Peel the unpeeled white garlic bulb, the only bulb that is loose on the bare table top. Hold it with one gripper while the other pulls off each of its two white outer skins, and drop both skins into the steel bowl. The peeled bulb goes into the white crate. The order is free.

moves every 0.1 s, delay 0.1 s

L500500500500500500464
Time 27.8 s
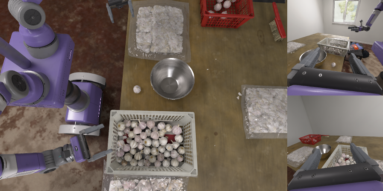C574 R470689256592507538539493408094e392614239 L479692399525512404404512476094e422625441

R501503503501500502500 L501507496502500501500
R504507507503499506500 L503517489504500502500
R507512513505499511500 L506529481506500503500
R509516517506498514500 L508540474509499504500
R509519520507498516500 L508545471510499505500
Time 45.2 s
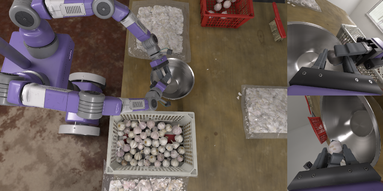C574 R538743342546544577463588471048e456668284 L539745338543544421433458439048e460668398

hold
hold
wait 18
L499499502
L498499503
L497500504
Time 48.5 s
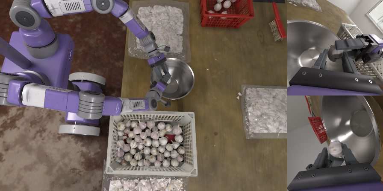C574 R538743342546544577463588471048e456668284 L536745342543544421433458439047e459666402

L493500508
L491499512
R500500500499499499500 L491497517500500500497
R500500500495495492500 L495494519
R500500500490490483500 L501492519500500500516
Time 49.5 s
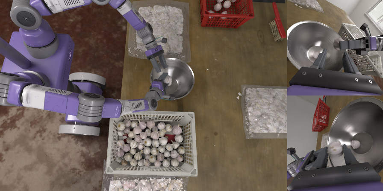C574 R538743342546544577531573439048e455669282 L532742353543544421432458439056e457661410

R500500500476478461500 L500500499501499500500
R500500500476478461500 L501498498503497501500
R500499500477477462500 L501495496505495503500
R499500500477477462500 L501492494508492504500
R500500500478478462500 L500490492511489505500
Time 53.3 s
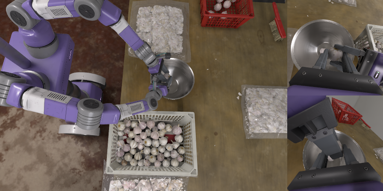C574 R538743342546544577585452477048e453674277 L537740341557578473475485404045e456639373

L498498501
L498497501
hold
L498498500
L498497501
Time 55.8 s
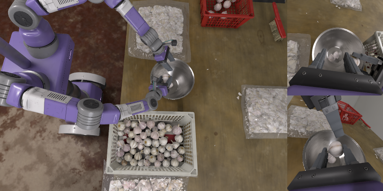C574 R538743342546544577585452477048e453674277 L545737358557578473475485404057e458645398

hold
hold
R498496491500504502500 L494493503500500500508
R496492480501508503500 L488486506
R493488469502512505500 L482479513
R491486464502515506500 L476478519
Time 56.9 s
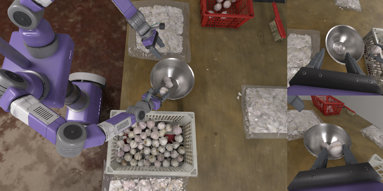C574 R532735317563549560577467446048e441665250 L528725374557577473475485404065e447623403

R493498469502516507500 L472489535e476485531
R492499470503516506500 L477491529e479489526
R493500468503516506500 L483493521e484492519
R493502467502516507500 L491497510e491497511
R492502469502516507500 Le497500504
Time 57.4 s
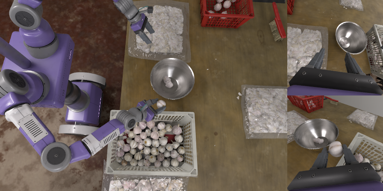C574 R528734299572556541561479423048e427675236 L515719391557578473475486404065e435615416

R492503470502516507500 L500501500
R492503469502516507500
R491502469503516506500
R491502469503515506500
R491503468502515507500
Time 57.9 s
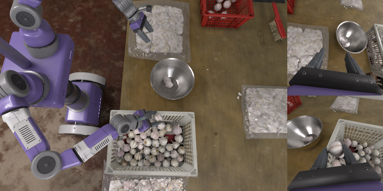C574 R523735282574564522537489408048e418679231 L514719392557578473475485404065e434615417

R491503469502516507500
R491502469502516507500e493499496
R491502469502516507500e493498496
R490504470502516507500e495497497
R491505473502516507500e498500499
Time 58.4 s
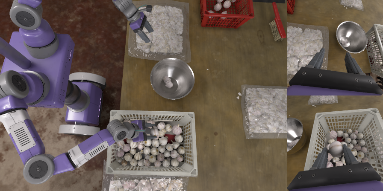C574 R518737264568573503508497400048e414678228 L514719392557578473475485404065e434615417

R493507476502516507500e502501501
R494511479502515507500
R497518481501510504500
R499526483
R502535489500501500500
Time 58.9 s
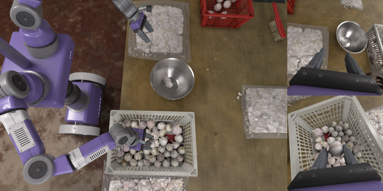C574 R515742252558581489482500402048e414679228 L514719392557578473475485404065e434615417

R505539495
R506535499e505524510
R503529500
R501522500
R500516500
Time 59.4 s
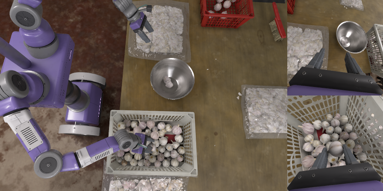C574 R517761248558581489481500402048e415690232 L514719392557578473475485404065e434615417

R500511500
R500508500
R500504500
hold
hold
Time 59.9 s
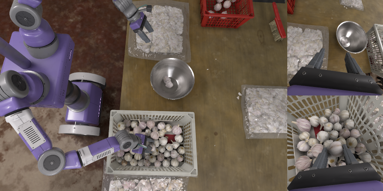C574 R517767248558581489481500402048e416693233 L514719392557578473475485404065e435615417

R500500500500500500510
hold
hold
hold
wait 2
R500497500
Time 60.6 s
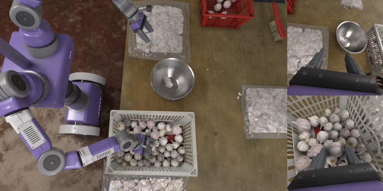C574 R517767248558581489481500402058e416693234 L514719392557578473475485404065e435615417

R499493500
R498487500500500501500
R497483501
R495477501
R492471502e491485490
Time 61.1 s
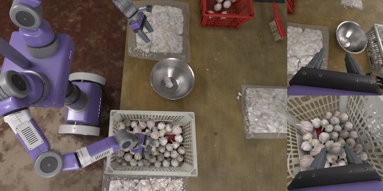C574 R515761249557581488481499402058e415690232 L514719392557578473475485404065e435615417

R490465502e489482489
R488462503
R487460502
R486460503
R487464502
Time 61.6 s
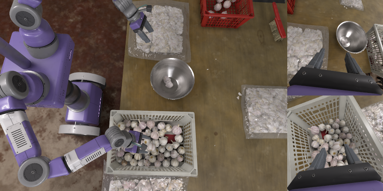C574 R509740250557581488481499402058e410678226 L514719392557578473475485404065e434615417

R490472502e492483495
R495482501e494492497
R498493501
hold
R500501500
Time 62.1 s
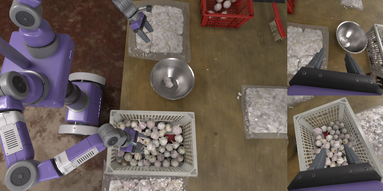C574 R505729251557581488481499402058e406670223 L514719392557578473475485404065e435615417

hold
hold
hold
hold
hold
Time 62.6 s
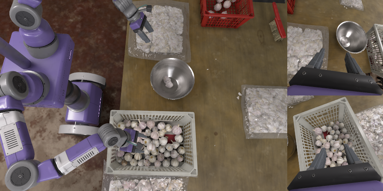C574 R505730250557581489481500402058e406670223 L514719392557578473475485404065e435615417

hold
hold
hold
hold
hold
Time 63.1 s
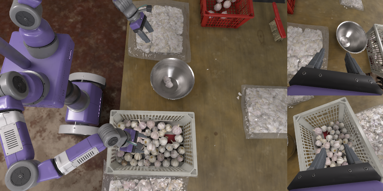C574 R505730250557581489481500402058e406670223 L514719392557578473475485404065e435615417

done
